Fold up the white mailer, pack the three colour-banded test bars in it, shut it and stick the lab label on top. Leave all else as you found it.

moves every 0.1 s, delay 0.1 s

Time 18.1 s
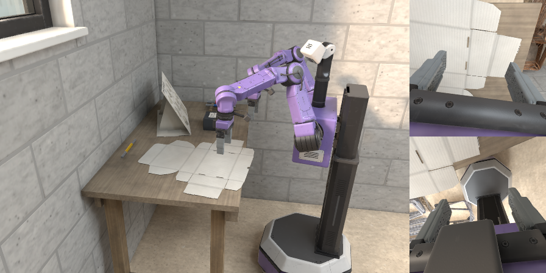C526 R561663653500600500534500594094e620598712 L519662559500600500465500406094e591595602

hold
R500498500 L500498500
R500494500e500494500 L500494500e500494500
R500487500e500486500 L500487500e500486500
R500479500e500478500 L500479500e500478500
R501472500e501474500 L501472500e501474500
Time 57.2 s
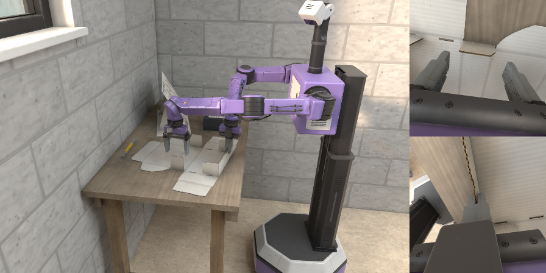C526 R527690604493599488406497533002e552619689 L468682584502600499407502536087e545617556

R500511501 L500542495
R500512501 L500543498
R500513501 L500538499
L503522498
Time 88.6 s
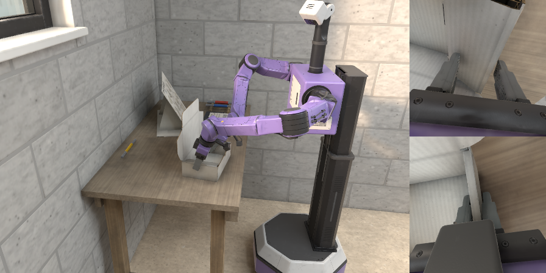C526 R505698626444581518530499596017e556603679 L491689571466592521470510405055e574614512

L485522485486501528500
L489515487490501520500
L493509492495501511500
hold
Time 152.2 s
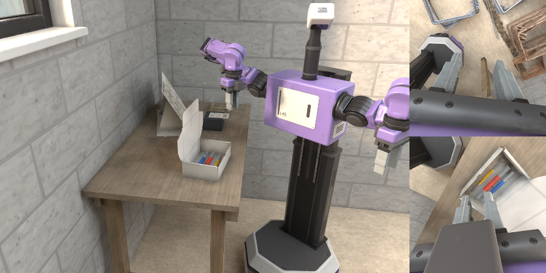C526 R532626578501600500421501439022e510579658 L636625460501600500421501439052e703607507

B457498559
R499500500 L499500501 B463498550
B475499535
R496502498 L495501498 B489500514
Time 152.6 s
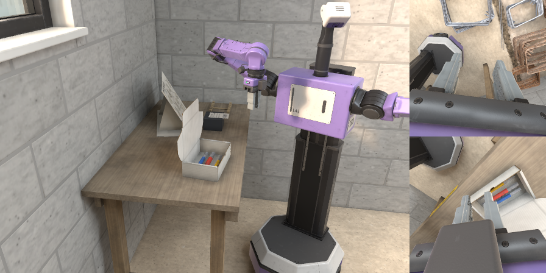C526 R552624578500600500432499426022e516579652 L675625478500600499432499426052e729608531

R496502498 L494501496 B499500497
B502500486
B503500477
L500499501500501500500 B504500469
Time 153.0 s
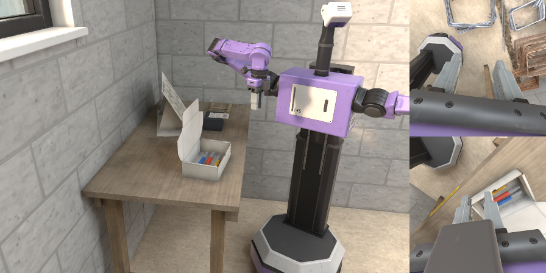C526 R551625578500600500431500427022e516579656 L672625477500600500431500427052e725607528

L500499502 B505500461
R499500501500501500500 B506500453
B507499445
B508499438
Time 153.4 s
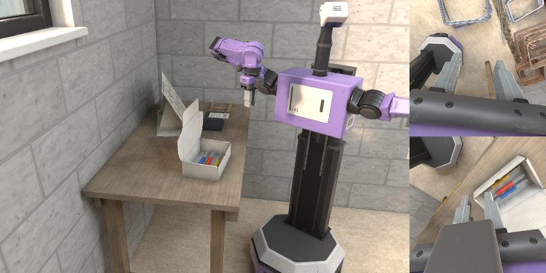C526 R545625588500600500423500437022e519579670 L652625473500600500423500437052e709607515

B508499433
B508499428
L500499501 B509499424
B510499420
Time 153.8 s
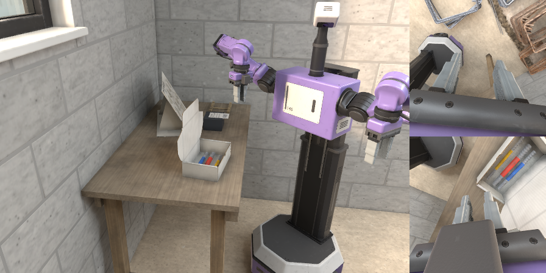C526 R535625605500600500411500454022e527579691 L617625470500600500411500454052e681607500

L498500500 B510499418
B510499416
B510499415
B510499416
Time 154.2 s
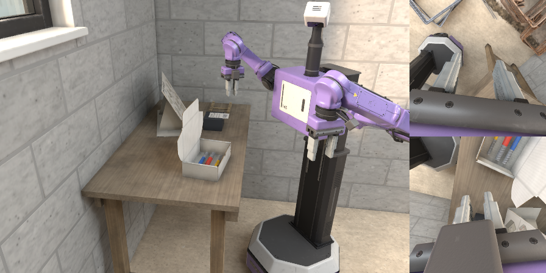C526 R529625627500600500403500477022e543579713 L575625476500600500403500477052e645607490

B510499418
B510499421
B510499424
B509499428
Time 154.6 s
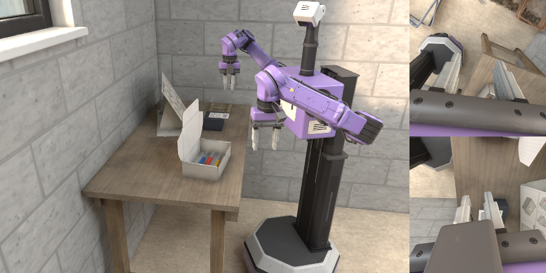C526 R528625650500600500400500501022e561579729 L537625492500600500400500500052e608607489

B508499433
L502499500 B507499440
B506499447
B505499454
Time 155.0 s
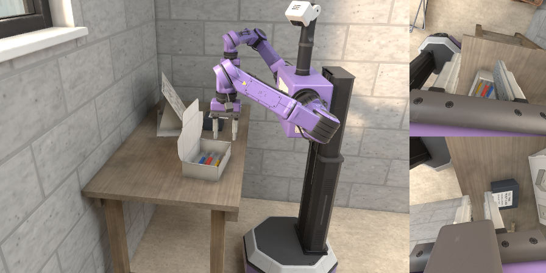C526 R532625668500600500402500519022e578579739 L511625511500600500402500519052e581607494

B504499462
L501500499 B504499471
B503499479
R500500499 B501499488
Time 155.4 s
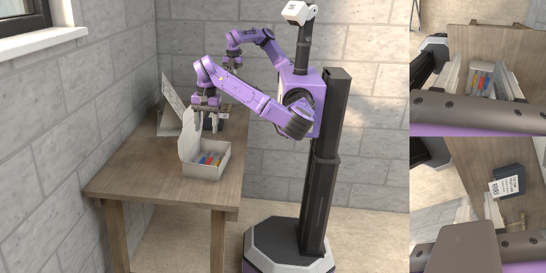C526 R535625677500600500404500530022e587579742 L498625523500600500404500530052e568607498

L501500498
R500499498
R500499499
hold
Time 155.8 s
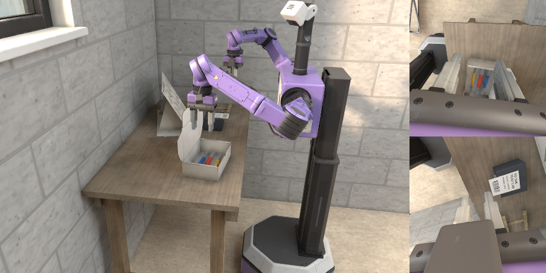C526 R536625678500600500405500531022e588579742 L497625524500600500405500531052e567607498

hold
hold
hold
hold
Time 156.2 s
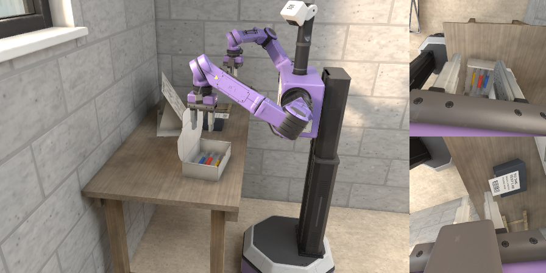C526 R535625678500600500405500531022e588579742 L497625525500600500405500531052e567607498

R500501500 L500501500 B500500500
R500506500e500505500 L500505500e500506500
R500513500e500513500 L500512500e500513500
R500520500e500521500 L500520500e500521500
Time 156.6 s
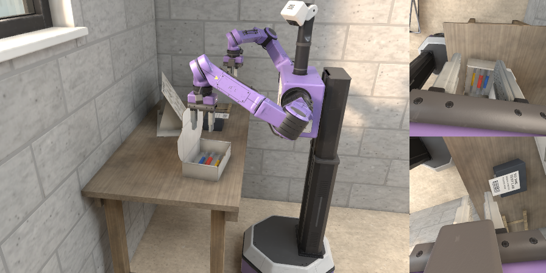C526 R535626678500600500405500531022e588580742 L497626525500600500405500531052e567609498

R500527500e500526500 L500527500e501526500
R500533500e499529501 L500534500e501530499
R500533500e499529501 L500533500e501530499
R500530500e500528501 L500530501e500529499
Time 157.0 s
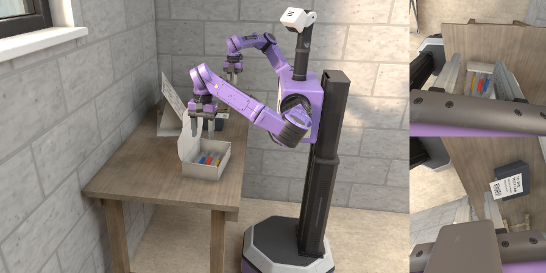C526 R535635678500600500405500531022e588589743 L497635524500600500405500531052e568618498

R500527500e500527500 L500527500e500527500
R500526501e500527500 L500526500e500527500
R500525501e500526500 L500525500e500526500
R500525500e500526500 L500525500e500525500
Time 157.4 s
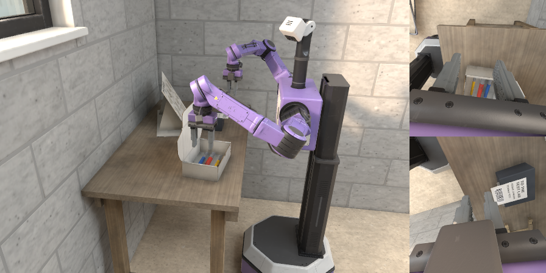C526 R535645678500600500405500531022e588598743 L497645524500600500405500531052e568627498

R500526500e500526500 L500526500e500526500
R500525500e500526500 L500526500e500526500
R500525500e500526500 L500525500e500526500
R500525500e500526500 L500525500e500526500
